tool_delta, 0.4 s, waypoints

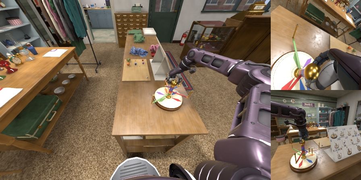R 257 409 448, 24 96 -10, -89 26 38, 41, tips 13 12 105, 20 65 106, 6 66 106, -8 34 55, -18 32 50. Base. Head -10 47. Camera 588, 0 73 68, 100 0 0

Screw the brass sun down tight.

R501499499500503511483t501513498i499492499m499493498r500500497l501500498 B500499500
